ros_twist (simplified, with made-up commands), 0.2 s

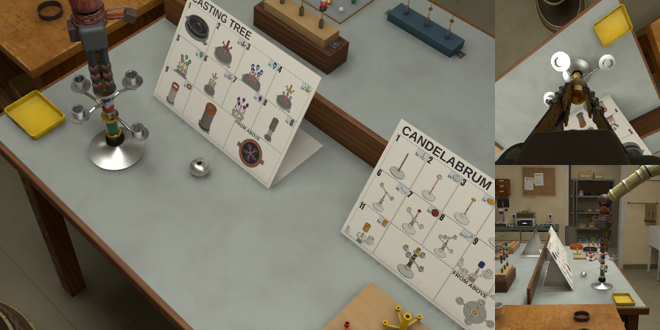R 616 -80 244, 0 0 -100, 37 93 1, 26. Camera 201 -1184 1382, 37 50 -78, 81 -58 1

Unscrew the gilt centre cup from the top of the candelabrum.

twist: {linear: {x: 0.000, y: 0.000, z: 0.000}, angular: {x: 0.00, y: 0.00, z: 0.00}}
gripper: {position: 0.040}
